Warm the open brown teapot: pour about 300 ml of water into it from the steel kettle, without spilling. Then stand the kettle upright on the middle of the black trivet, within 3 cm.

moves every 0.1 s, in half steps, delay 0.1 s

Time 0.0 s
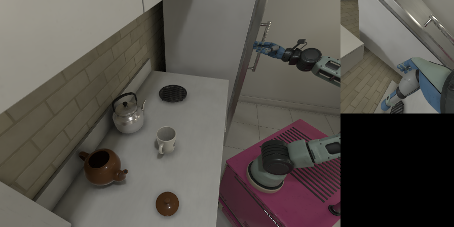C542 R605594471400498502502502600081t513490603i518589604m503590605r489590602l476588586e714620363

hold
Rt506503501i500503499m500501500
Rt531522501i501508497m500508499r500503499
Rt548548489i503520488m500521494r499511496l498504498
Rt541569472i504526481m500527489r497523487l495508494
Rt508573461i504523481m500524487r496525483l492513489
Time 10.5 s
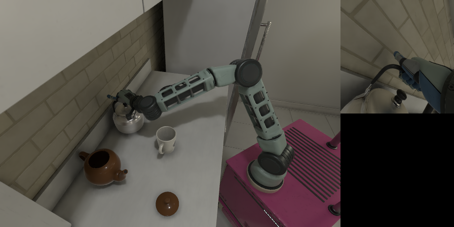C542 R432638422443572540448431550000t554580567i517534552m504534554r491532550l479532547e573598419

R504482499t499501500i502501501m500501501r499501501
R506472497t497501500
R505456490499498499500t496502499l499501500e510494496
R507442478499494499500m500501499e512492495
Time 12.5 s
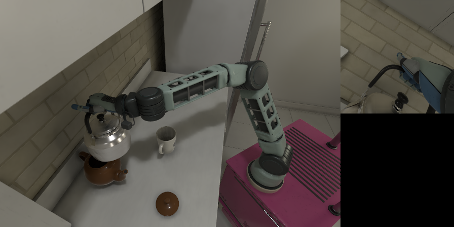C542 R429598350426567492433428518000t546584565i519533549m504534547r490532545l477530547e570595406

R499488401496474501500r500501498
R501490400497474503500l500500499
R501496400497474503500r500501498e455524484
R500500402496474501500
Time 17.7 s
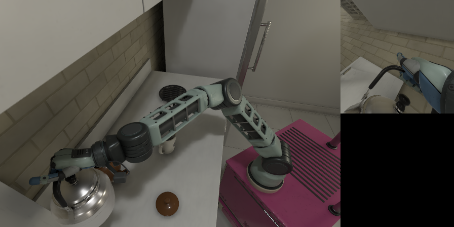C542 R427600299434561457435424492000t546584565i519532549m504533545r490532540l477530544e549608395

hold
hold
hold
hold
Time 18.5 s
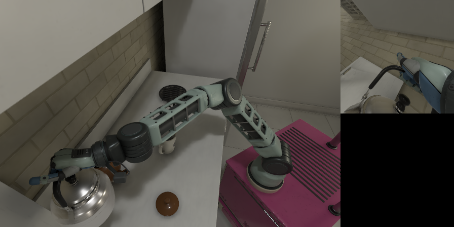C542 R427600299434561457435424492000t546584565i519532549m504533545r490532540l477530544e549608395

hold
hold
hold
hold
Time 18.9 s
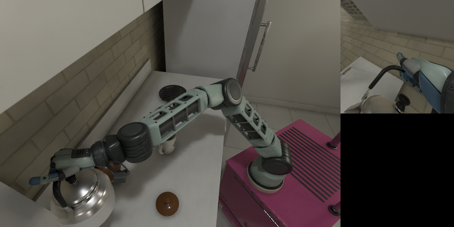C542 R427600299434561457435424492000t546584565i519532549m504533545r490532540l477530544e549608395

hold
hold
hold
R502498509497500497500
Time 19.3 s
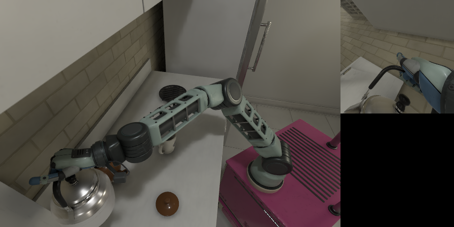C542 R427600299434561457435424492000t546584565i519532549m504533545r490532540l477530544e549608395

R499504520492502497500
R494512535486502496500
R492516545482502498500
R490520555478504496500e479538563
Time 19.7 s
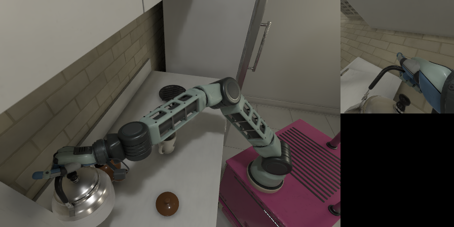C542 R425603304434558452434425499000t546584565i519532549m504533545r490532540l477530544e547611402

R489520559473504494500l500500499e474548567
R490510552473504494500e479542554
R497498538475502496500e487530539
R500492527476500495500m500502500e490524531
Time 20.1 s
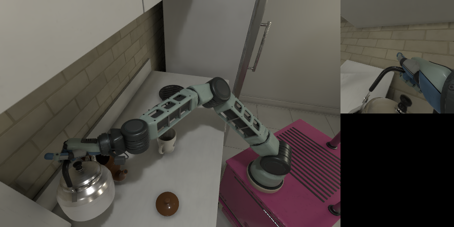C542 R423606315434549443433427516000t546584565i518532549m504533545r490532540l477530543e542621415

R500490524478500493500l500500499e492522524
R501490518479500495500e491520519
R502490514482500495500e492518515
R502490511485500495500e494514511
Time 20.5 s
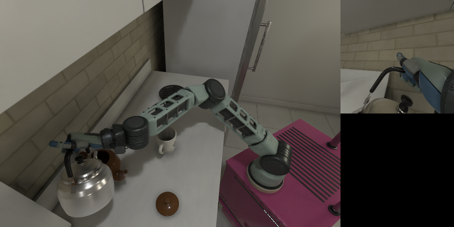C542 R422606319435541436431433527000t546584565i518532549m504533545r490532539l477530543e539626419

R502490511485500495500e494514511
R502492509483500496500e492514510
R502492509486500496500e494514508
R503490506487500495500e494512505
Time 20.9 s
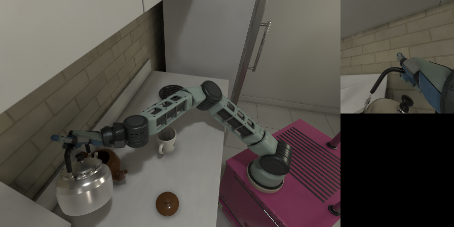C542 R421605322435534432430438535000t546584565i518532550m504533545r490532539l477530543e537630422

R503492506489500497500e496510504
R504492502492500497500e499504501
Re500498500
Re501496499
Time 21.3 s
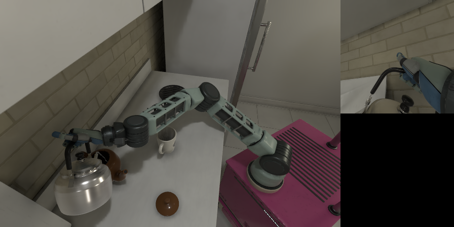C542 R421604323436531430429441539000t546584565i518532550m504533545r490532539l477530543e536632422

Re503496500
Re503496500
R504494502496500498500e503496500
Re503496500
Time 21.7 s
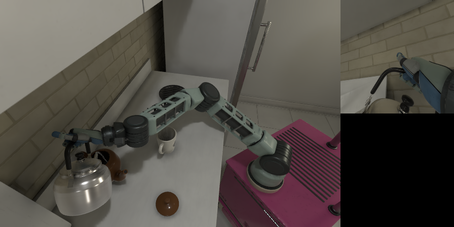C542 R421604322436531430429441539000t546584565i518532550m504533545r490532539l477530543e536632423

R504494499499500499500
hold
hold
hold
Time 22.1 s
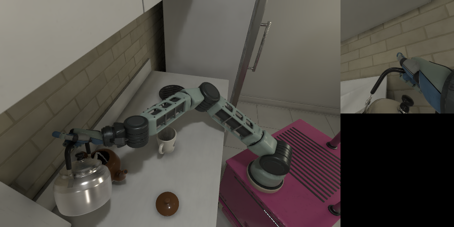C542 R421604322436530430429441539000t546584565i518532550m504533545r490532539l477530543e536632423

hold
hold
hold
hold
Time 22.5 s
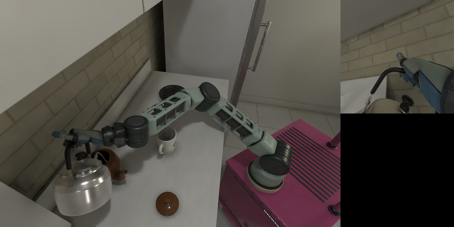C542 R421604322436530430429441539000t546584565i518532550m504533545r490532539l477530543e536632423

hold
hold
hold
hold
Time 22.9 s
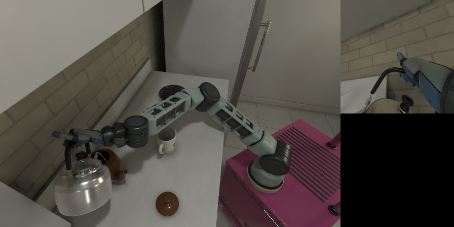C542 R421604322436530430429441539000t546584565i518532550m504533545r490532539l477530543e536632423

hold
hold
hold
hold
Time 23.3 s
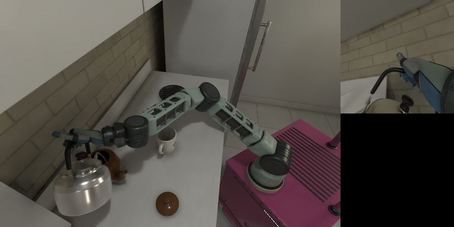C542 R421604322436530430429441539000t546584565i518532550m504533545r490532539l477530543e536632423

hold
hold
hold
hold
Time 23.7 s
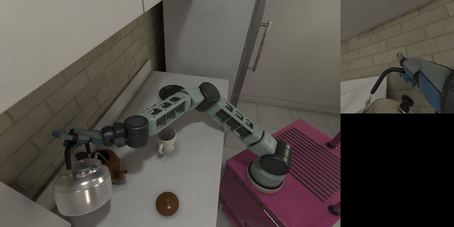C542 R421604322436530430429441539000t546584565i518532550m504533545r490532539l477530543e536632423

hold
hold
hold
hold
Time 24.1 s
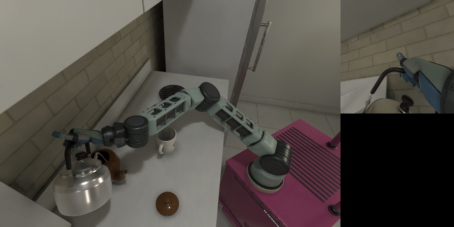C542 R421604322436530430429441539000t546584565i518532550m504533545r490532539l477530543e536632423

hold
hold
hold
hold
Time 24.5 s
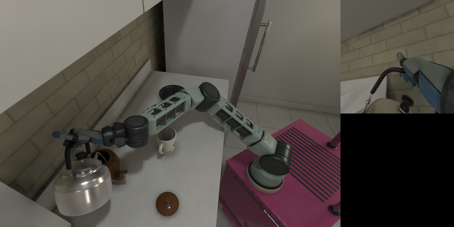C542 R421604322436530430429441539000t546584565i518532550m504533545r490532539l477530543e536632423

R504492504494500497500
R502492509492500497500
R502492511492500497500
R502492511490500495500
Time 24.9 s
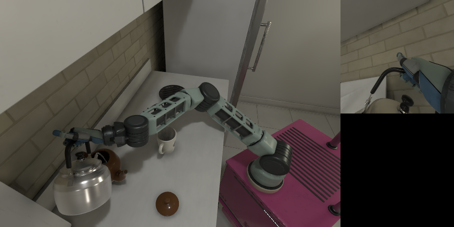C542 R421604324436528429429443541000t546584565i518532550m504533545r490532539l477530543e536633424

R502492511489500497500
R501492510490500498500
R501492510492500497500
R502492509492500497500
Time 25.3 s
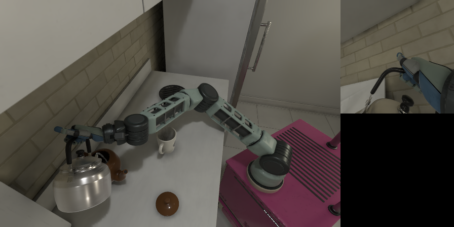C542 R421603326436524427429446544000t546584565i518532550m504533545r490532539l477530543e535635425

hold
R504494502
hold
R504494499497500497500
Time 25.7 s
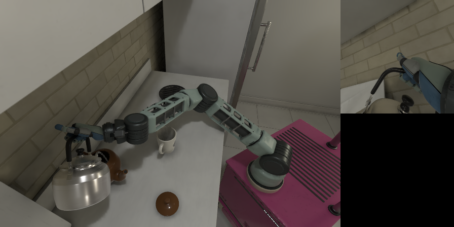C542 R421603327436523426428447546000t546584565i518531550m504533545r490532539l477530543e535636426

R503494500
hold
hold
hold
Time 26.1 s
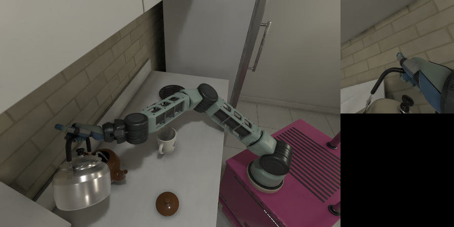C542 R421603327436523426428448546000t546584565i518532550m504533545r490532539l477530543e535636426

hold
hold
hold
hold
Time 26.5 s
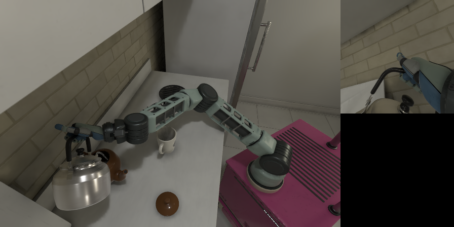C542 R420603327436523426428448546000t546584565i518532550m504533545r490532539l477530543e535636426

hold
hold
hold
hold
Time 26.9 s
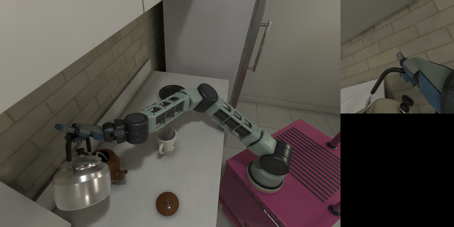C542 R421603327436523426428448546000t546584565i518532550m504533545r490532539l477530543e535636426

hold
hold
hold
hold
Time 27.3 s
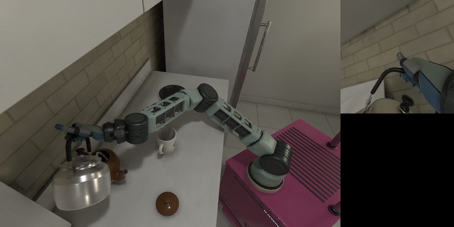C542 R421603327436523426428448546000t546584565i518532550m504533545r490532539l477530543e535636426

hold
hold
hold
hold
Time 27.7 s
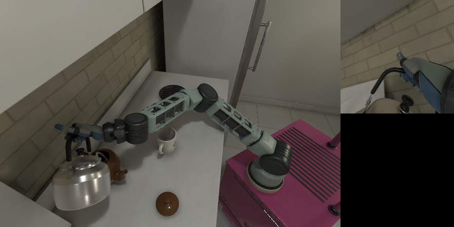C542 R420603327436523426428448546000t546584565i518532550m504533545r490532539l477530543e535636426

hold
hold
hold
hold
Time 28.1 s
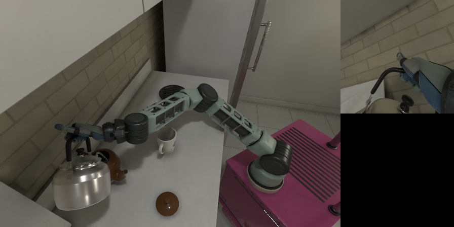C542 R421603327436523426428448546000t546584565i518532550m504533545r490532539l477530543e535636426

hold
hold
hold
hold
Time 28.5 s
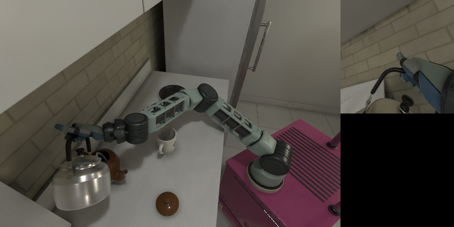C542 R421603327436523426428448546000t546584565i518532550m504533545r490532539l477530543e535636426

hold
hold
hold
hold
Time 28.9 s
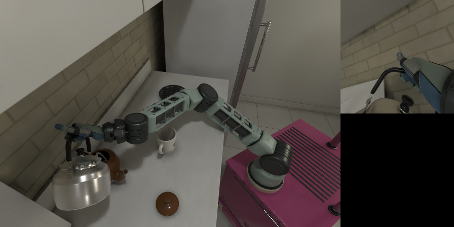C542 R421603327436523426428448546000t546584565i518532550m504533545r490532539l477530543e535636426

hold
hold
hold
hold
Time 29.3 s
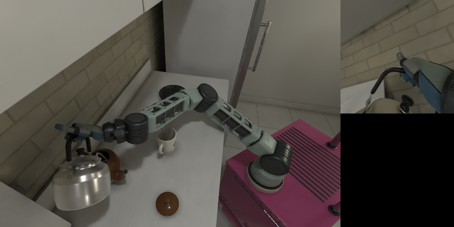C542 R421603327436523426428448546000t546584565i518532550m504533545r490532539l477530543e535636426

hold
hold
R504494499
hold
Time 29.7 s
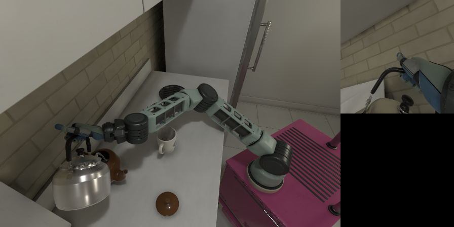C542 R421603327436523426428448546000t546584565i518532550m504533545r490532539l477530543e535636426

R504494502496500498500
R503492506493500498500
R501492510492500497500
R504492510492500497500
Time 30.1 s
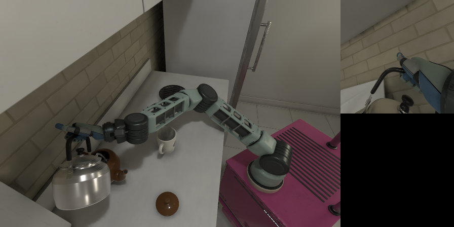C542 R420603328436521426428449547000t546584565i518532550m504533545r490532539l477530543e535637426

R504492510492500497500
R502494509492500497500
R501494504492500497500
hold
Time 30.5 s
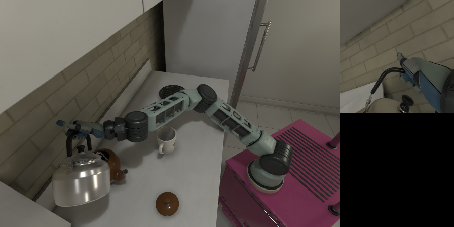C542 R420603330436518425427452550000t546584565i518532550m504533545r490532539l477530543e535639428

R504494499
hold
hold
hold
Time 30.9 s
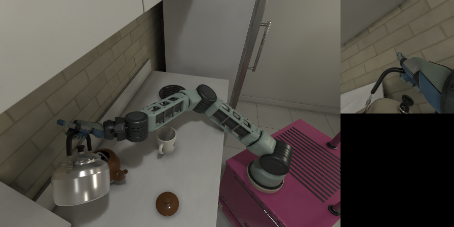C542 R420602330437518425427453550000t546584565i518532550m504533545r490532539l477530543e534639428

hold
hold
hold
hold
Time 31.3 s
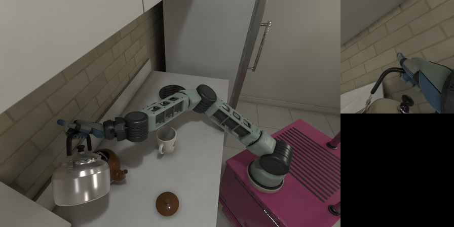C542 R420602330437518425427453550000t546584565i518532550m504533545r490532539l477530543e534639428

hold
hold
hold
hold
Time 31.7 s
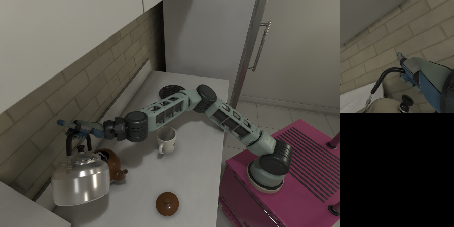C542 R420602330437518425427453550000t546584565i518532550m504533545r490532539l477530543e534639428

hold
hold
hold
hold
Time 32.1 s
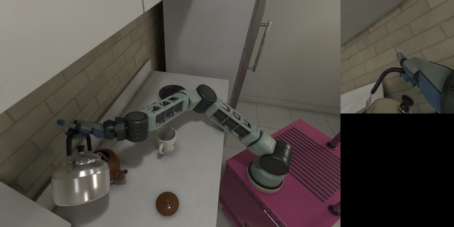C542 R420602330437518425427453550000t546584565i518532550m504533545r490532539l477530543e534639428

hold
hold
hold
hold
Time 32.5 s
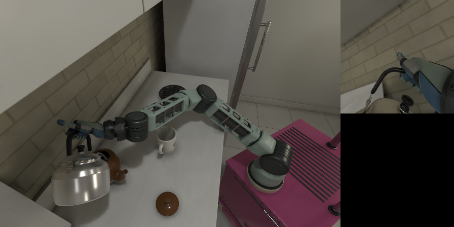C542 R420602330437518425427453550000t546584565i518532550m504533545r490532539l477530543e534639428

hold
hold
hold
hold
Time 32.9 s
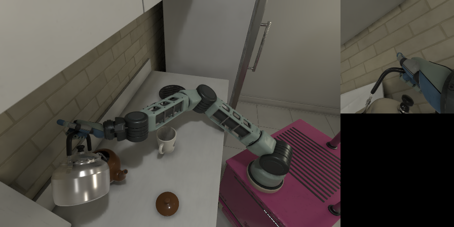C542 R420602330437518425427453550000t546584565i518532550m504533545r490532539l477530543e534639428

hold
hold
hold
hold
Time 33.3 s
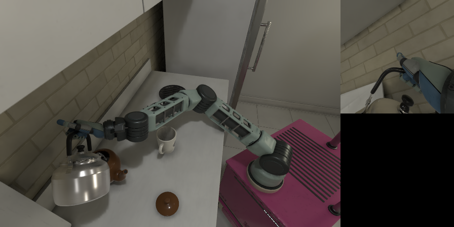C542 R420602330437518425427453550000t546584565i518532550m504533545r490532539l477530543e534639428

hold
hold
hold
hold
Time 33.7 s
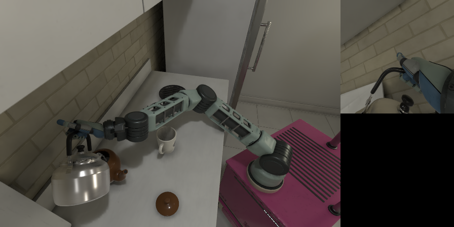C542 R420602330437518425427453550000t546584565i518532550m504533545r490532539l477530543e534639428

hold
R504496496506500500500
R506498492515500502500
R506498489518500502500
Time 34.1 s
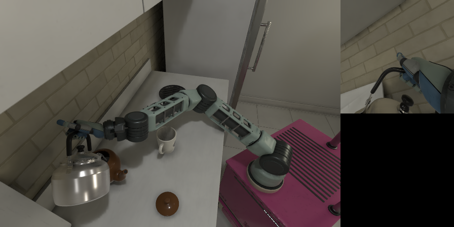C542 R420603330436520425428450548000t546584565i518532550m504533545r490532539l477530543e536637427

R506496486518500502500
R507498480517500501500e506480486
R508498479517500501500e505480485
R507498480517500501500e509476483
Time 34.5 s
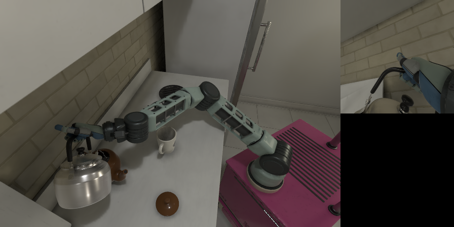C542 R421604326436529429429442540000t546584565i518532549m504533545r490532539l477530543e537632424

R507496480517500501500e511472482
R507496480515500502500e512472481
R508494482515500502500
R508490485517500501500
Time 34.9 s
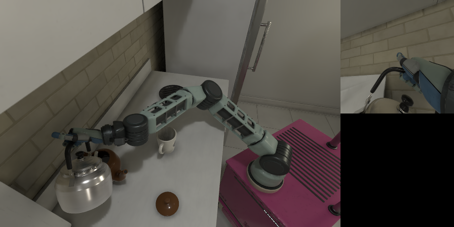C542 R421605322435536433431436532000t546584565i518532549m504533545r490532539l477530543e539627421

R508488488516500499500l500500499
R506488489514500501500
R506488489515500502500
R506488489515500502500
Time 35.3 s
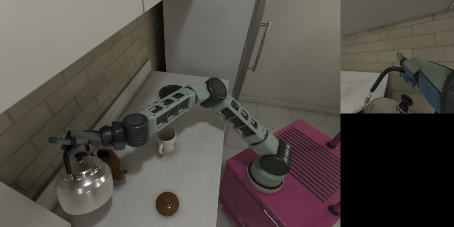C542 R422604320434543438432431524000t546584565i518532549m504534545r490532539l477530542e543621417

R508488488515500502500
R506490486517500501500
R506488486516500499500
R508488488514500501500
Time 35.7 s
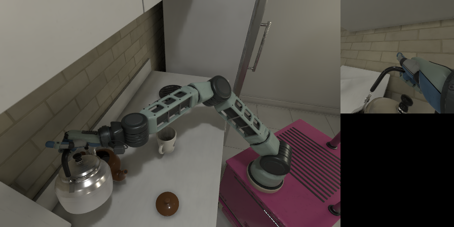C542 R422603317434549443433427516000t546584565i519532549m504534545r490532539l477530542e546615412

R506488489515502502500
R505490487517500501500
R508488488517500501500e511484479
R508488490515500502500l500500499e508486482
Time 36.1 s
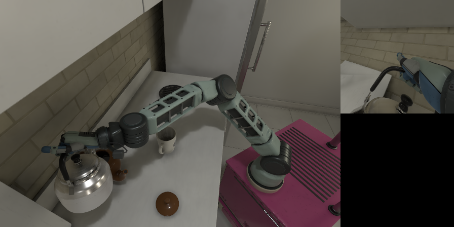C542 R423601315433554449435425507000t546584565i519533549m504534545r490532539l477530542e548611407

R508490488515500502500e513482475
R508488485517500501500e515478472
R508490488517500501500e515480472
R508490490514500501500e512482478
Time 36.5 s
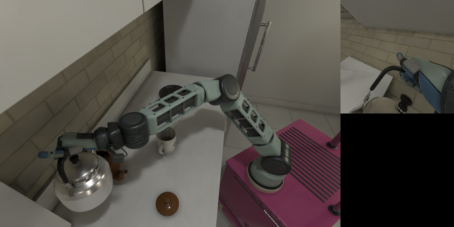C542 R423600312432558455436423499000t546584565i519533549m505534545r490532539l477530541e550608402

R507490493511500501500m500502500e511486482
Re506492489
R506494497
hold
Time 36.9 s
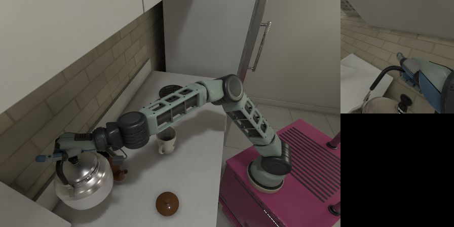C542 R423600311431559459437423494000t546584565i519533549m505534544r490532539l477530541e551607401

hold
hold
hold
R506496500
